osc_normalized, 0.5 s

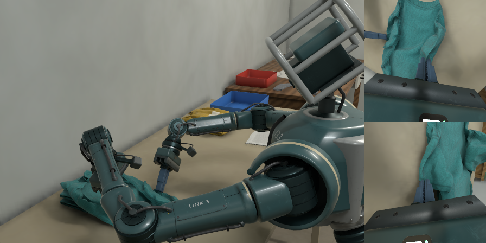R 537 -109 24, -1 62 -79, -1 79 62, 2. L 530 134 104, 0 -40 -92, -2 92 -40, 3. Base. Camera -121 1066 676, 42 -86 -30, -90 -44 0

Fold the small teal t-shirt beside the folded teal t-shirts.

[0.000, 0.000, 0.000, 0.000, 0.000, 0.000, 0.96, -0.134, -0.293, 0.048, 0.218, -0.001, -0.002, 0.98, 0.000, 0.000, 0.000]
